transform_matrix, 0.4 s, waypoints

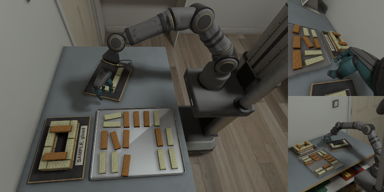R 602 156 85, -11 18 -98, 77 63 3, 20, tips 12 17 105, 13 62 106, 5 36 62. Base. Camera 498 519 631, -8 -55 -83, -100 6 6
matrix: -0.623 0.775 -0.108 0.602 0.754 0.631 0.183 0.156 0.210 0.033 -0.977 0.085; gripper: 0.020; thumb: 0.012 0.017 0.105; index: 0.013 0.062 0.106; middle: 0.005 0.036 0.062
base: 0.000 0.000 0.000

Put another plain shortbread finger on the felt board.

matrix: -0.257 0.964 -0.061 0.606 0.900 0.262 0.349 0.320 0.353 0.035 -0.935 0.071; middle: 0.005 0.037 0.062
